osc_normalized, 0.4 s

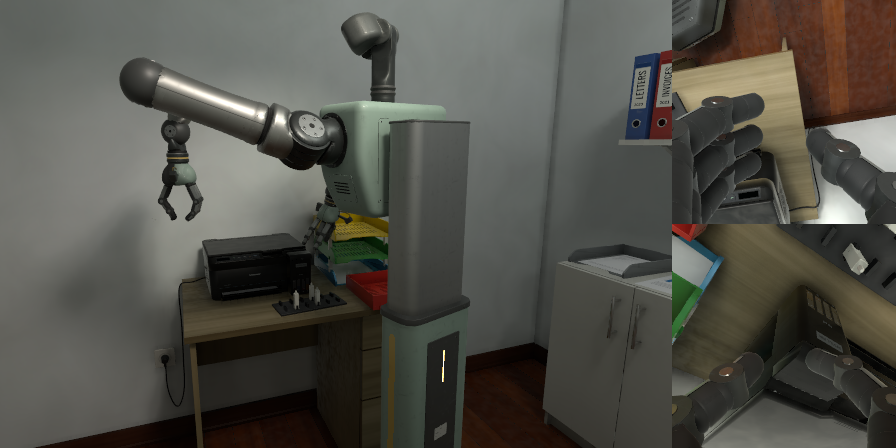R 493 -110 218, 29 6 -95, -42 91 -7, 28, tips 0 -23 145, 23 100 132, 0 23 147, -23 102 129. L 448 415 377, -1 0 -100, 51 86 0, 29, tips 0 24 145, 23 -22 146, 0 -22 147, -23 -23 146. Base. Camera -789 773 582, 79 -58 -19, -59 -81 -1

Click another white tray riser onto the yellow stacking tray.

[-0.315, 0.305, -0.376, 0.087, -0.199, -0.534, 0.55, 0.000, 0.000, 0.000, 0.000, 0.000, 0.000, 0.000, 0.000, 0.000, 0.000, 0.000, 0.000, 0.000, 0.003, -0.001, 0.000, 0.000, 0.000, 0.55, 0.000, 0.000, 0.000, 0.000, 0.000, 0.000, 0.000, 0.000, 0.000, 0.000, 0.000, 0.000, 0.000, 0.000, 0.000]
